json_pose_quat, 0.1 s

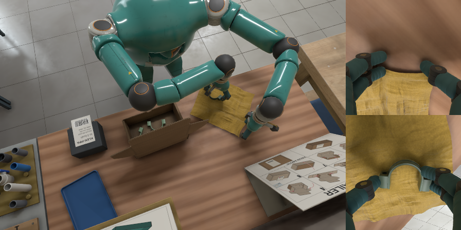R 380 152 811, -2 8 -100, -86 -51 -3, 58, tips 0 -39 145, 12 30 146, -12 43 147. L 574 214 795, -1 0 -100, 63 -77 0, 45, tips 0 31 144, 12 -30 145, -12 -31 145. Base. Camera 715 -180 1646, -33 13 -93, 33 94 1
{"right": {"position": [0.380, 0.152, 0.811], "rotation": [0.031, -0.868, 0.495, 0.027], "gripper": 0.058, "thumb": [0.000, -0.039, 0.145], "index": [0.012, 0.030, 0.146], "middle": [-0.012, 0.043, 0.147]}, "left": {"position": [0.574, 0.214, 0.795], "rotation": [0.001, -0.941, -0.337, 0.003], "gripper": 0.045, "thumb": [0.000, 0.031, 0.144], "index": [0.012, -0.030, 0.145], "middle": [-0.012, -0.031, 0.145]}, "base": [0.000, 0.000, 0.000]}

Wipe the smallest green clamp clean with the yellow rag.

{"right": {"position": [0.415, 0.162, 0.819], "rotation": [0.022, -0.867, 0.497, -0.003], "gripper": 0.043, "thumb": [0.000, -0.005, 0.136], "index": [0.012, 0.013, 0.141], "middle": [-0.012, 0.013, 0.141]}, "left": {"position": [0.575, 0.216, 0.782], "rotation": [-0.003, -0.941, -0.339, 0.004], "gripper": 0.047, "thumb": [0.000, 0.033, 0.145], "index": [0.012, -0.031, 0.146], "middle": [-0.012, -0.031, 0.147]}}
